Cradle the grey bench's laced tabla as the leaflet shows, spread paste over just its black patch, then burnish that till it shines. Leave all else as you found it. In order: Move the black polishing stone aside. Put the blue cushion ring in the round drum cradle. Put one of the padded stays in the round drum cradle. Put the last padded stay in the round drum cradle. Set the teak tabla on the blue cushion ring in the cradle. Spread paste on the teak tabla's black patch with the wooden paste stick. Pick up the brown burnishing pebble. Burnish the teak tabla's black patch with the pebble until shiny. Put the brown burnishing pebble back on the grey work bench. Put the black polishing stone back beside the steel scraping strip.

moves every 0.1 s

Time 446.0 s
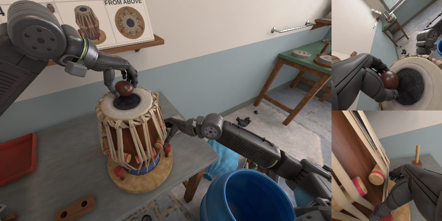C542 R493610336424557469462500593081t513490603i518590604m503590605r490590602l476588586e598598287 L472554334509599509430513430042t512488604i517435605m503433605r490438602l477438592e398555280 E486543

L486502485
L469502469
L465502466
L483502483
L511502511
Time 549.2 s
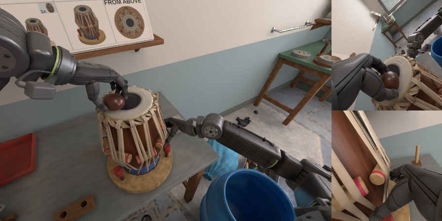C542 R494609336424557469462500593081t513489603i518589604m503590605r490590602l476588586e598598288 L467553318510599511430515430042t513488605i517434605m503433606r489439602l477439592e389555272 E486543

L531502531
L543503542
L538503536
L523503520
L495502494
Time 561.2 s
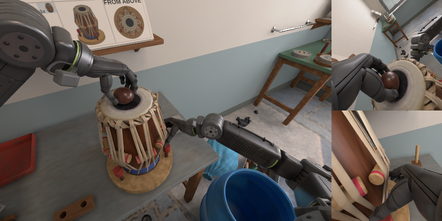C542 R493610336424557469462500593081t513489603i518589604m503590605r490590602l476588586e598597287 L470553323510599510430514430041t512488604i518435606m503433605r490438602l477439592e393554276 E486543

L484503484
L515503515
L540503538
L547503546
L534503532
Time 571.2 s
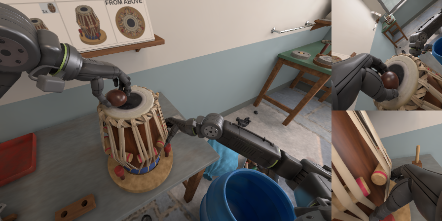C542 R494609336424557469462500593081t513489603i517590604m503590605r490590602l476588586e599598288 L468553322510599511430515431041t513488604i517435605m503433605r490438602l477439592e394555277 E486543

L537503535
L522503519
L495502493
L474502474
L472503473
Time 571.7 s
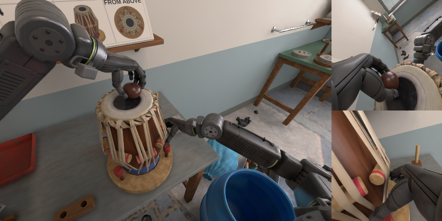C542 R493610336424557469462500593081t513489603i518589604m503590605r490590602l476588586e598597287 L475553329510599510430514430041t513487604i517434605m503432605r490438602l477439592e398554281 E486543

hold
hold
L498502498
hold
L501502501
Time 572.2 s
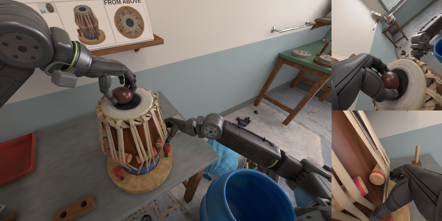C542 R493610336424557469462500593081t513489603i518589604m503590605r490590602l476588586e598597287 L471553325510599510430514431041t513487604i517434605m503432605r490438602l477439592e394555278 E486543

L515502515499499500500
L528502528
L524503523
L507503506
L482503481
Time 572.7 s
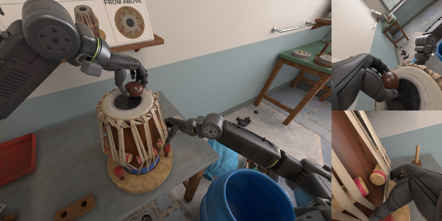C542 R493610336424557469462500593081t513489603i518589604m503590605r490590602l476588586e598597287 L478553332510599509430513430041t513488604i517435605m503433605r490438602l477439592e401554283 E486543

L464503464500500500500
L456502457
L462502463
L489503490
L519503519
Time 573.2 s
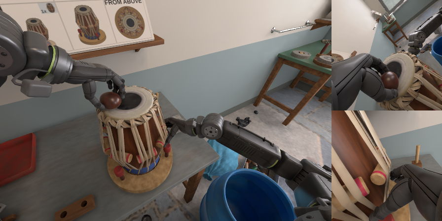C542 R494609336424557469462500593081t513489603i518589604m503590605r490590602l476588586e599597288 L465553319510599510430515430041t512488604i517435605m503432605r490438602l477439592e389555272 E486543

L541503540
L547503545
L530502527
L506502504
L479502479
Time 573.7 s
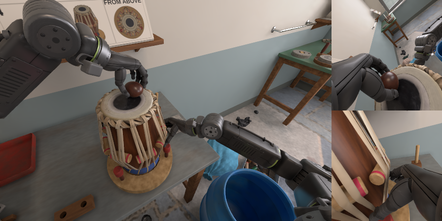C542 R493610336424557469462500593081t513489603i518589604m503590605r490590602l476588586e598597287 L478553332509599509430513430041t512488604i517435605m503432605r490438602l477439592e401553283 E486543

L463503464
L457503458
L464503465
L490503491
L519503519t503467490i499518496
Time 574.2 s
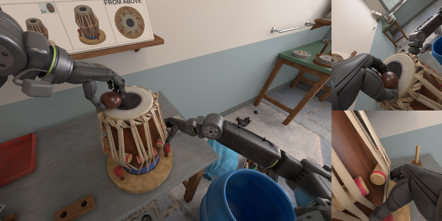C542 R494609336424557469462500593081t513489603i518589604m503590605r490590602l476588586e598597288 L465553320510599510430515430041t512487604i518435605m503432605r490437602l477439592e389556272 E486543

L540503540
L547503545
L530503528
L506503504
L479503478
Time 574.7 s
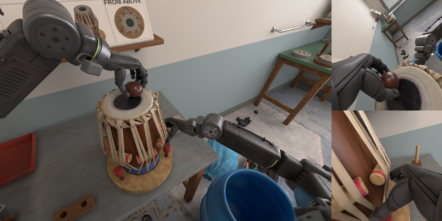C542 R493610336424557469462500593081t513489603i518589604m503590605r490590602l476588586e598598287 L477553332510599509430513430041t514488604i517435605m503433605r490438602l477439592e401553283 E486543

L463503463
L457502458
L465503466t500468490
L492503492
L521503520
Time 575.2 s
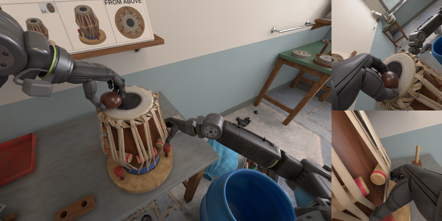C542 R494609336424557469462500593081t513489603i518589604m503590605r490590602l476588586e598598288 L465553320510599510430515430041t514487604i517434605m503432605r490438602l477439592e389556272 E486543

L541503541
L546503545
L528503527
L504503502
L477503477t499466490
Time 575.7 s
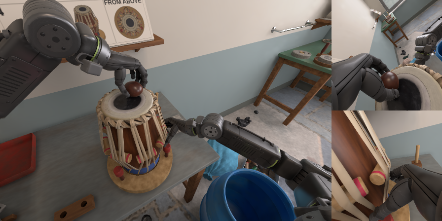C542 R493610336424557469462500593081t513489603i518589604m503590605r490590602l476588586e598598287 L477553332510599509430513430041t514488604i517435605m503433605r490438602l477439592e401553283 E486543

L462503462
L458502459
L467503468
L494502494
L522502521
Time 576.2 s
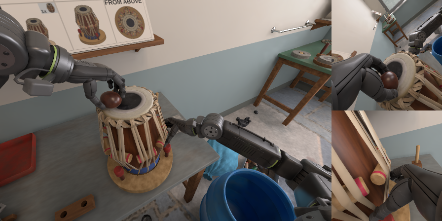C542 R494609336424557469462500593081t513489603i518589604m503590605r490590602l476588586e598598288 L466553320510599510430514430041t512487604i517435605m503432605r490437602l477439592e390556273 E486543

L542502541
L546503545
L527503525
L501503499
L475502474
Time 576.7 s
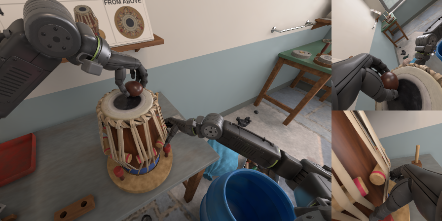C542 R493610336424557469462500593081t513489603i518589604m503590605r490590602l476588586e598597287 L477553332510599509430513430041t512488604i517435605m503433605r490437602l477439592e401553283 E486543

L460502461
L459502460t503467490
L470503471
L497503497
L524503523
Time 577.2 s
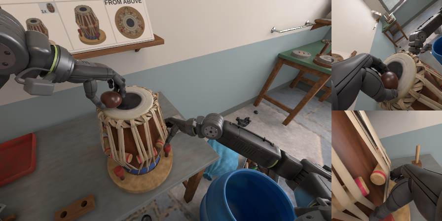C542 R494609336424557469462500593081t513489603i518589604m503590605r490590602l476588586e598598288 L466553321510599510430514430041t512488604i517435605m503433605r490438602l477439592e390556273 E486543

L542503541
L546503544
L526503523
L498503497
L472503472
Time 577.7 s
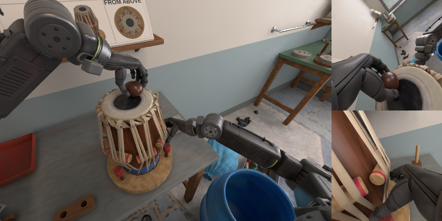C542 R493610336424557469462500593081t513489603i518589604m503590605r490590602l476588586e598597287 L477553332510599509430513430041t513488604i517435605m503433605r490438602l477439592e400553283 E486543

L459503460
L461502461
L473502474
L500503500
L525503525
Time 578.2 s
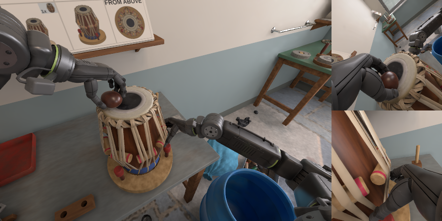C542 R494609336424557469462500593081t513489603i518589604m503590605r490590602l476588586e598597288 L466553321510599510430514430041t513488604i517435605m503433605r490438602l477439592e390555273 E486543

L542503542
L546503544
L524503521
L495503493
L469502469
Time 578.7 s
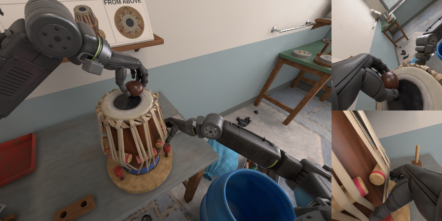C542 R493610336424557469462500593081t513489603i518589604m503590605r490590602l476588586e598598287 L478553333509599508430513430041t513488604i517435605m503433605r490438602l477439592e400553283 E486543

L457503458
L462502463
L477502477
L504503504
L527503527
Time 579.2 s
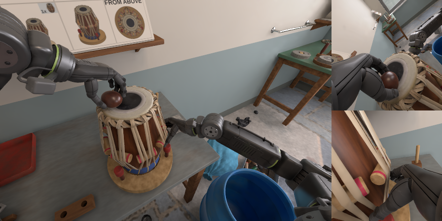C542 R494609336424557469462500593081t513489603i518589604m503590605r490590602l476588586e598598288 L466553321510599510430514430041t514488604i517435605m503433605r490438602l477439592e390555274 E486543

L543503543
L545502543
L521503518t500467490i500517497m500512498
L490502488
L464502465
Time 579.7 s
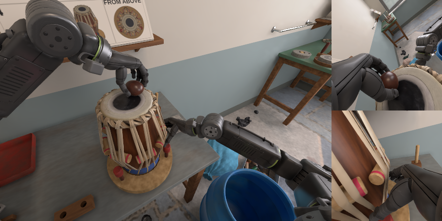C542 R493610336424557469462500593081t513489603i518589604m503590605r490590602l476588586e598597287 L478553333509599508430513430041t513487604i518435605m503432605r490437602l477439592e400553283 E486543

L454503456
L463503464
L481503481
L507503507
L526503525
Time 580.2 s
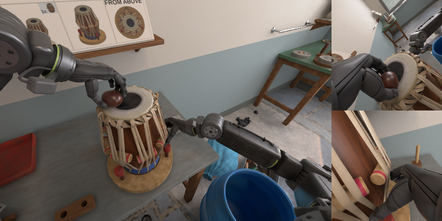C542 R494609336424557469462500593081t513489603i518589604m503590605r490590602l476588586e598598288 L466553322510599510430514430041t513488604i518435605m503433606r490437602l477439592e390556274 E486543

L526503525
L517503515
hold
hold
hold
